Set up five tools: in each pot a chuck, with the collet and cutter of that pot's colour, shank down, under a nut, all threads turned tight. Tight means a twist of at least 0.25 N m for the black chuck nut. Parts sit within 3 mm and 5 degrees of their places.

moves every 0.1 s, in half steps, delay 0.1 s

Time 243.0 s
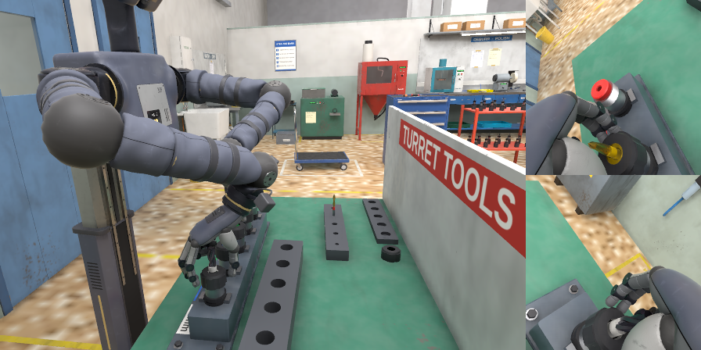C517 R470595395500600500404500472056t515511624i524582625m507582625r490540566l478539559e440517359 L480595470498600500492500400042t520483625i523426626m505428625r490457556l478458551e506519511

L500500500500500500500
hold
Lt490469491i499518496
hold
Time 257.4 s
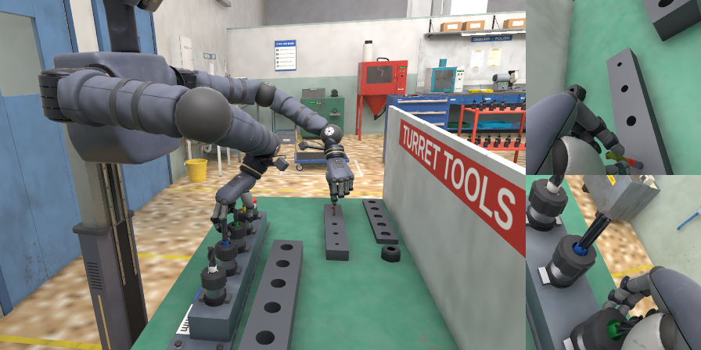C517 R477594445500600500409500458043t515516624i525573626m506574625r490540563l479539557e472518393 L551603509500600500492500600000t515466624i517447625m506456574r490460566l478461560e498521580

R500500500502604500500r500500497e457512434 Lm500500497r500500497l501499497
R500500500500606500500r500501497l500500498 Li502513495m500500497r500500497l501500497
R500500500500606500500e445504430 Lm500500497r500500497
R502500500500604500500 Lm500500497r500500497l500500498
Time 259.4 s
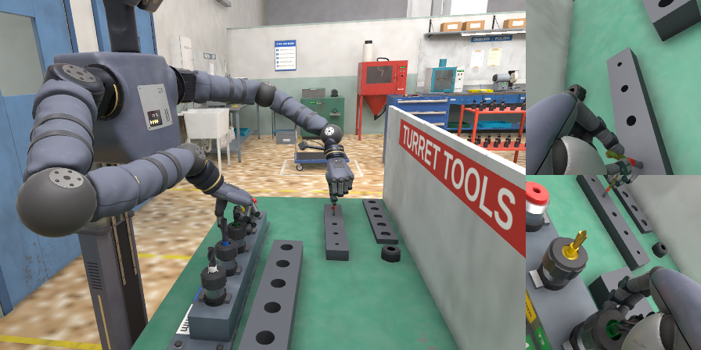C517 R477594445500600501591500541042t515516624i524573625m507574626r490542556l478542551e426541359 L551603509500600500492500600000t517466624i517447625m506455564r490457557l478459552e498521580

hold
Lt500495499i500504499
Lt500499500i500501500
Lt500501500i500499500
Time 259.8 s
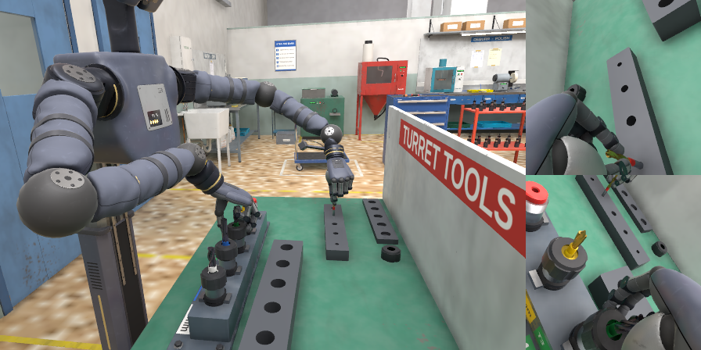C517 R477594445500600500591500541042t516516624i524573625m507574626r490542556l478542551e426541359 L551603509500600500492500600000t517466624i516446626m506455564r490457557l478459552e498521580

Lt500502500i500498500
Lt501504500i500497500
Lt500505500i499495500
Lt499507500i499488500m500502504r500502504l501501504
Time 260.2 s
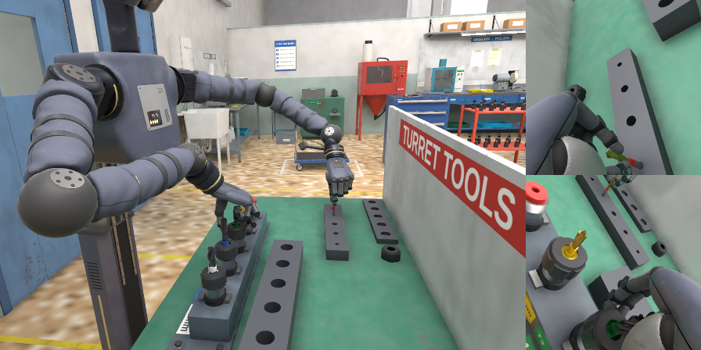C517 R477594445500600500591500541042t516516624i524573625m507574626r490542556l478542551e426541359 L551603509500600500492500600004t517469624i516444626m506455564r490457557l478459552e498521580

Lt499504500m500501503r500501504l500501503
Lt499502500m500502505r500500504l501502505
Lt499500500m500502504r500500503l500501504
Lm500501504l501501503
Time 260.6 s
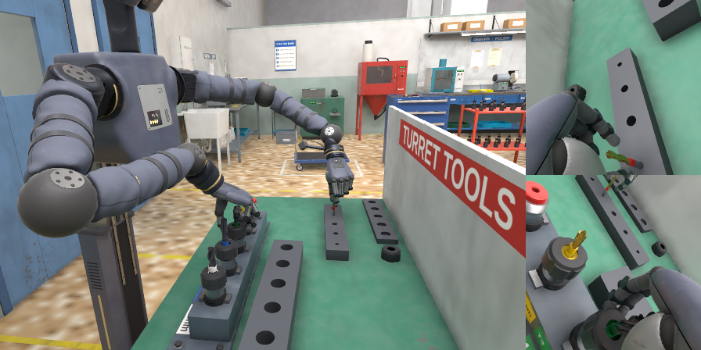C517 R477594445500600500591500541042t516516624i524573625m507574626r490542556l478542551e426541359 L551603509500600500492500600014t516474624i516433626m506457569r490458562l478460556e498521580

Lr500500502
Lm500499502r500500502l501500501
Ll500500501
Lm500499502
Lr500501501
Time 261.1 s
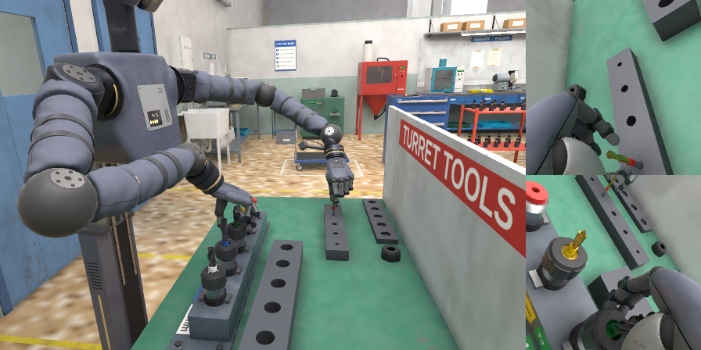C517 R477594445500600500591500541042t516516624i524573625m507574626r490542556l478542551e426541359 L551603509500600500492500600014t515474624i515432626m506458572r490459565l479461559e498521580

hold
Lr500501501
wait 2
L500500502t500496500i500506499
L500500504
Rt500521496i498488498m499489497r500501499 Lt500496500i500506500
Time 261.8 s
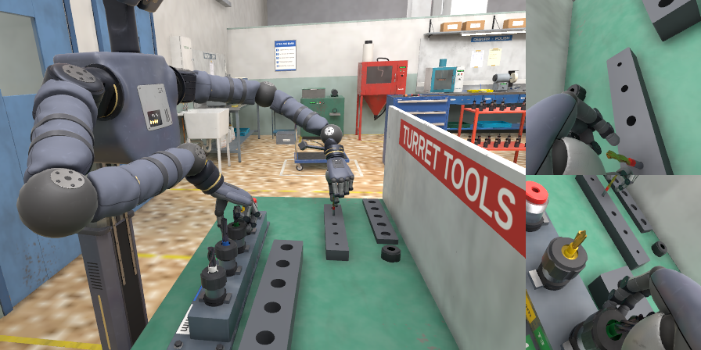C517 R477594445500600500591500541042t516516624i524573625m507574626r490542556l478542551e426541359 L551603509500600500492500600013t515473624i515433626m506457574r490460566l478461559e498521580

Lt500497500i500504500
Lt499497500i500504500
Lt500497500i501505500
Lt500496500i501504500
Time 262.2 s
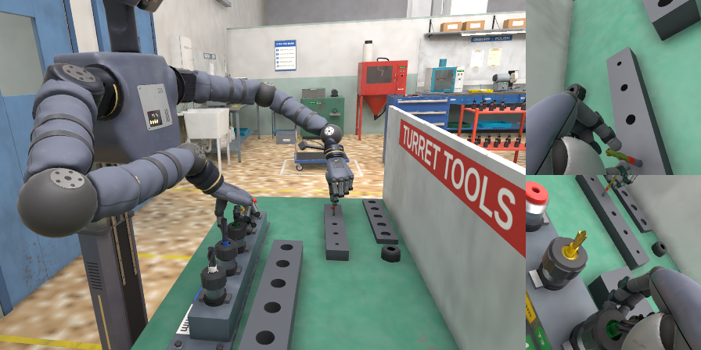C517 R477594445500600500591500541042t515516624i524573626m506574626r490543556l478542551e426541359 L551603510500600500492500600005t515468624i516440625m506457574r490460566l478461559e498522580

Lt500496500i500505500
Lt500496500i500505500
Lt499500500i500503500
Lt500495499i501505498r500500499
